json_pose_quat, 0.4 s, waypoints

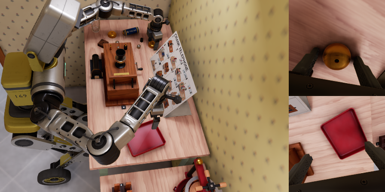R 460 -221 922, 0 0 -100, 0 -100 0, 110. L 589 357 754, 0 0 -100, 23 -97 0, 73. Base. Camera 253 -725 1844, 17 54 -83, 98 -16 10
{"right": {"position": [0.460, -0.221, 0.922], "rotation": [0.000, 1.000, 0.000, 0.000], "gripper": 0.110}, "left": {"position": [0.589, 0.357, 0.754], "rotation": [0.000, -0.994, -0.113, 0.001], "gripper": 0.073}, "base": [0.000, 0.000, 0.000]}

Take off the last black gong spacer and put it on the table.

{"left": {"position": [0.577, 0.348, 0.827], "rotation": [0.000, -0.998, -0.061, -0.001], "gripper": 0.037}}
